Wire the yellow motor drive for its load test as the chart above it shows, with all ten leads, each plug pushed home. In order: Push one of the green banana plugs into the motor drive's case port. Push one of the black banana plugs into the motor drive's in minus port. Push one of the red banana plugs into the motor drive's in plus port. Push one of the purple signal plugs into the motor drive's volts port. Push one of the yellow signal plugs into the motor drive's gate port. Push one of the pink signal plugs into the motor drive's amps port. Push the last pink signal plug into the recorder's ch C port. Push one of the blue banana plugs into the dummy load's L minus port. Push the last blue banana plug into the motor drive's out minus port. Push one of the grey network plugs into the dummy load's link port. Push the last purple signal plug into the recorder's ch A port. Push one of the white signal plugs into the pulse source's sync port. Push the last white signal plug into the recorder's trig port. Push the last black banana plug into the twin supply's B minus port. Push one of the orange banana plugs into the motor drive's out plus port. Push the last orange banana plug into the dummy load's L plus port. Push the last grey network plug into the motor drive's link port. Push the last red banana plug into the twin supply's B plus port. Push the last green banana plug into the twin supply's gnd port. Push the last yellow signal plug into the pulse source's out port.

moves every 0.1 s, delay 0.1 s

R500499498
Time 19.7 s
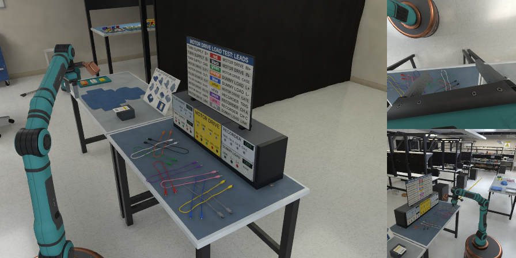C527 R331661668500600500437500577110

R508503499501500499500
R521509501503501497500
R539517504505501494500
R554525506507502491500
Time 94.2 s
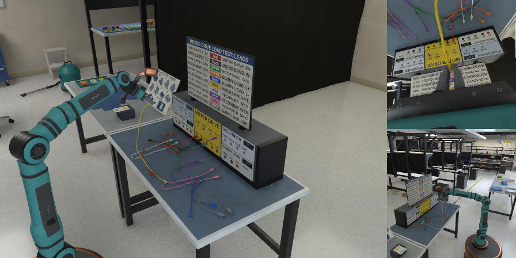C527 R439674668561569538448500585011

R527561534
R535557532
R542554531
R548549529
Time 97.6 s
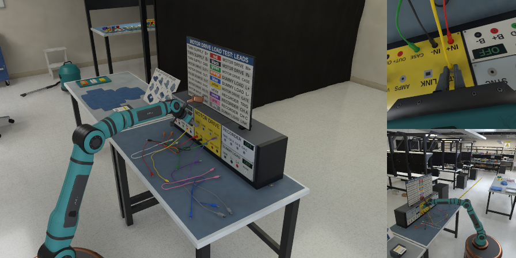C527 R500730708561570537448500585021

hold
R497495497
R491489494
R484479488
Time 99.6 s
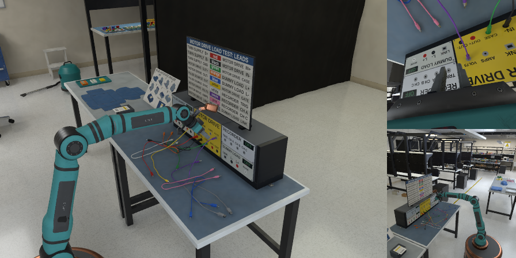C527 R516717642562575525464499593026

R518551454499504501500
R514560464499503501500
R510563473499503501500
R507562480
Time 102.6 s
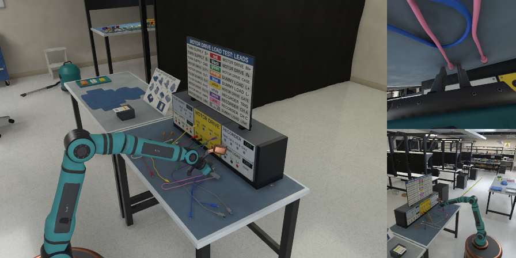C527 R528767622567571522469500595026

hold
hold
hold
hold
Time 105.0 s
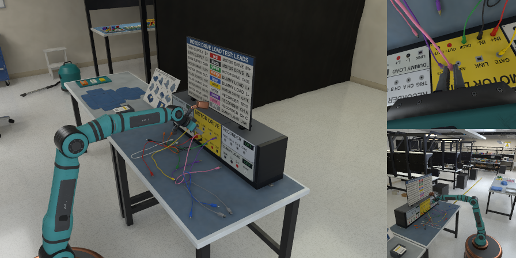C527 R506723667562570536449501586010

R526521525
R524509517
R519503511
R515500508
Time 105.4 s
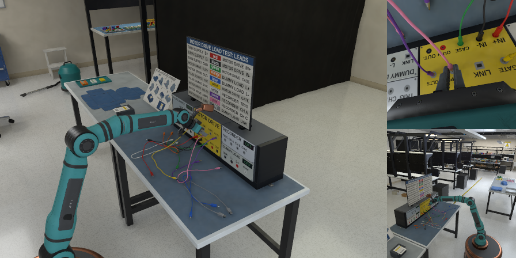C527 R514730675561570537448500585010

R511499507
R508498505
hold
hold
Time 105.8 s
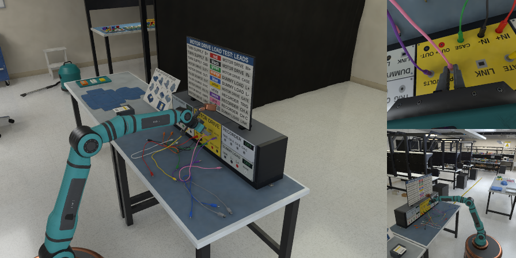C527 R517730677561571537448500585010

hold
hold
hold
R505499503
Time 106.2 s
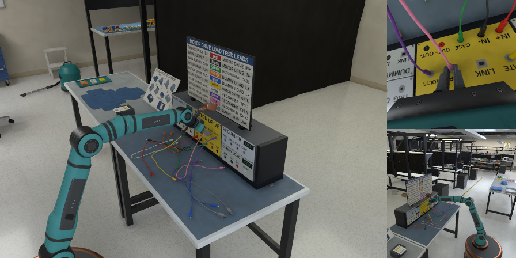C527 R517730677560571537448500585010

R507499505
R508499505
hold
hold
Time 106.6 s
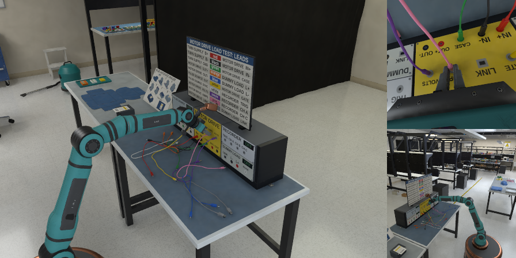C527 R518730677560571537448500585010

hold
hold
hold
hold
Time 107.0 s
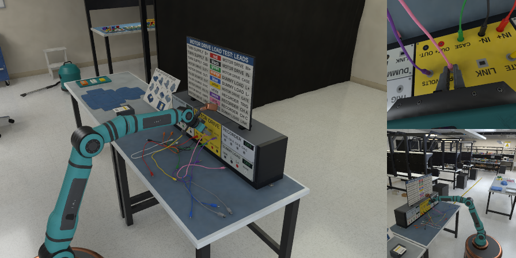C527 R518730677560571537448500585010

hold
hold
hold
hold
hold
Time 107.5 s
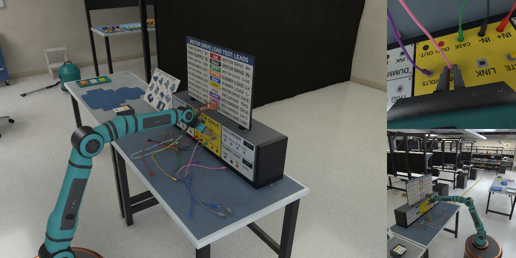C527 R518730677560571536448500585010

hold
hold
R502498502
R501498501501500498516
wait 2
R498498499
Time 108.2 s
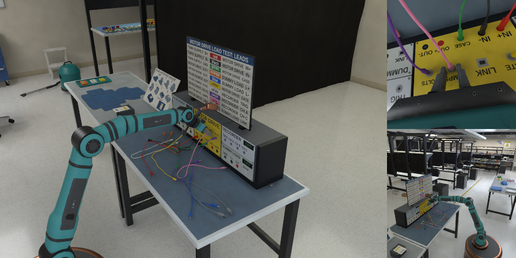C527 R519730678560571537448500585026

R496495498
R490488494
R482477488501500500511
R477464478
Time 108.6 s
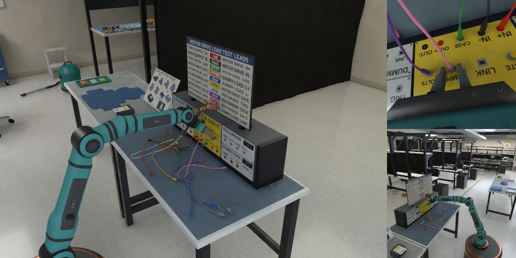C527 R518730678561570537448500585026

R478457469501500499500
R495463457501500498500
R515475447501500497500
R532488440502500497500
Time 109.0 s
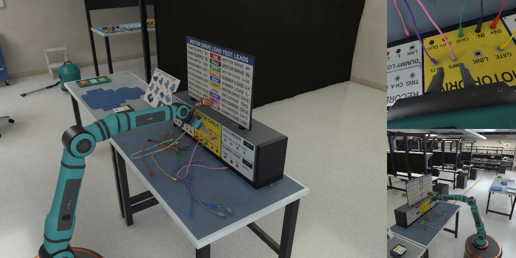C527 R512720671561569538448500585037

R539501438502500497500
R538516441502500497500
R533532447501500497500
R525550460501500497500
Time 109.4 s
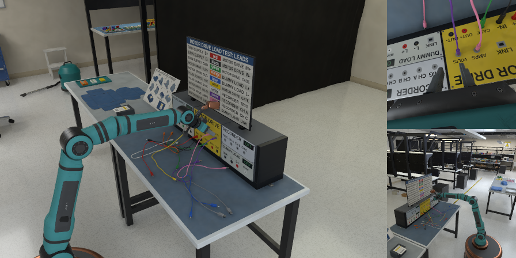C527 R523718652563567539448500585037

R517562472
R510567482
R506566488
R503556493
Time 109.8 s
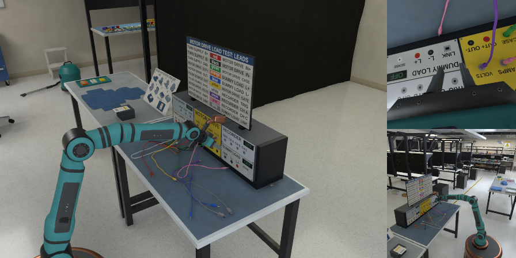C527 R530734642565565540447500585037

R501544496
R500527498
hold
hold
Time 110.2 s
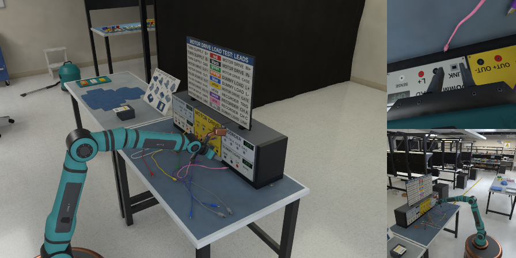C527 R531750640565564540448500585037

hold
hold
hold
R500504501501505499489
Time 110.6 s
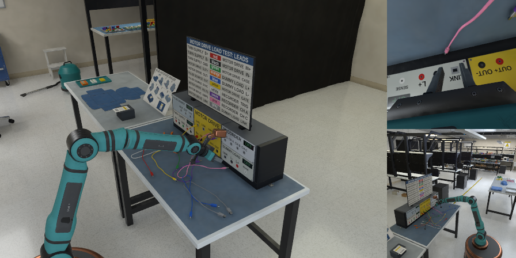C527 R531751640565565540448500585037

R501509502501509498500
R502514504501513497500
R502516505501515496500
R502516506502516496500
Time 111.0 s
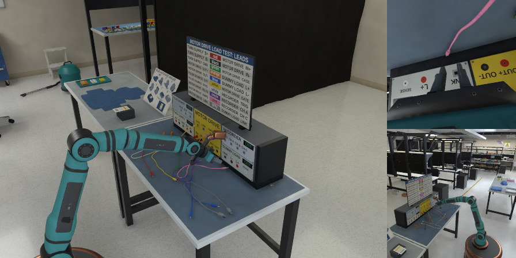C527 R532754640569563535455500590026

R503518506502517495500
R503520506502518495500
R503522505501516495500
R502523503501512496500
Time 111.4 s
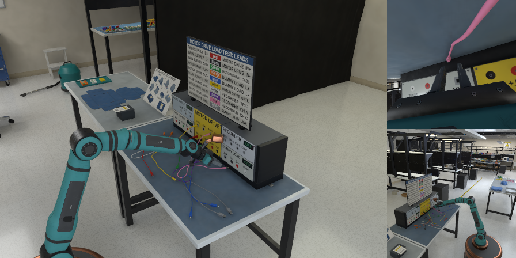C527 R532761642577560523472500596026

R501520502
R500514501
hold
hold
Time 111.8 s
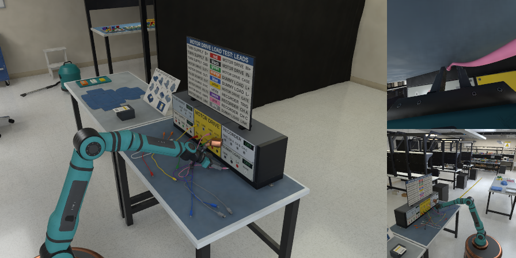C527 R533767643580558517479500598026

R499499499500500500474
hold
hold
hold
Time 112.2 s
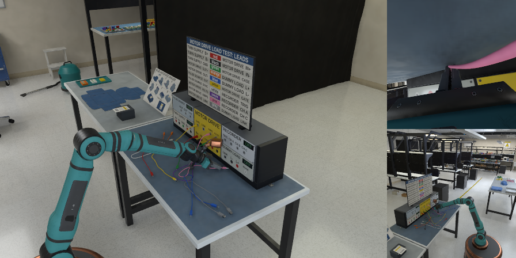C527 R533767643580558517480500598003

hold
hold
R496497494500504499500
R493496488500508499500
R490495482500512499500
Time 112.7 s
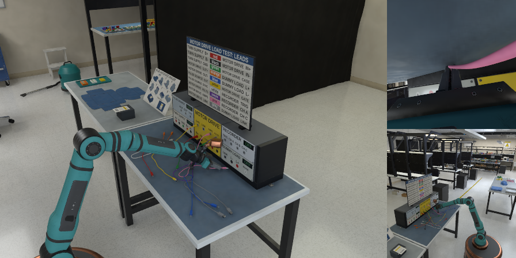C527 R533767643580558516480500598003

R489495478500514500500
R489496474500516500500
R490498472500517500500
R491498470499517500500
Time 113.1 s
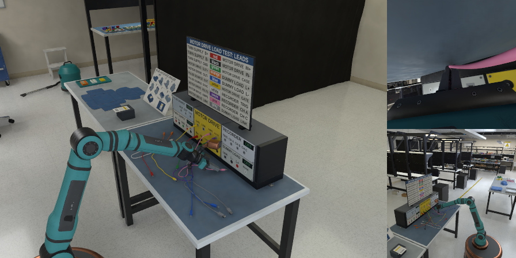C527 R530766636582558504495499600003

R491498469499517500500
R492498469499517500500
R492498469499518500500
R492498469500518500500
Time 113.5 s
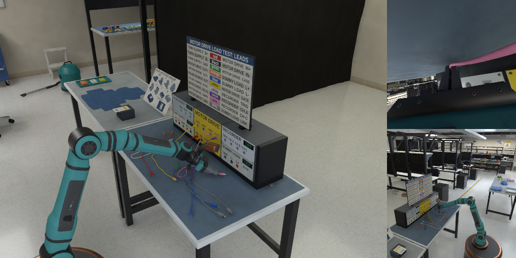C527 R528766626581558489513500599003

R491498470500517500500
R492500474500515499500
R493501480499512500523
R496502487
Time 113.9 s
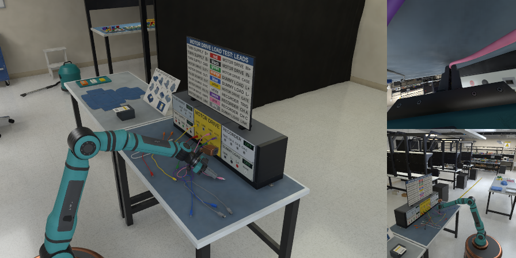C527 R526766618578558477528499596003

R498501493499504500500
hold
R499498499500501500500
R501493499502501504500
